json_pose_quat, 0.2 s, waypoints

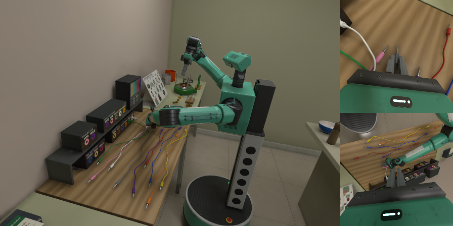R 409 92 453, 15 34 -93, 0 94 35, 5. L 596 77 16, 21 -68 -71, -95 -30 0, 12. Base. Camera 173 1435 785, 20 -89 -42, -96 -25 8
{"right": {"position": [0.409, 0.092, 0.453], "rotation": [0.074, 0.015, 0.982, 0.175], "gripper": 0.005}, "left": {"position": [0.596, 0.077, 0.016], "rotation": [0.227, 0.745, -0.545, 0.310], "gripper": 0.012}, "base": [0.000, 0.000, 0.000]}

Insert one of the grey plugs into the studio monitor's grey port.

{"right": {"position": [0.410, 0.092, 0.452], "gripper": 0.008}, "left": {"position": [0.596, 0.081, 0.026], "rotation": [0.227, 0.747, -0.543, 0.309], "gripper": 0.000}}
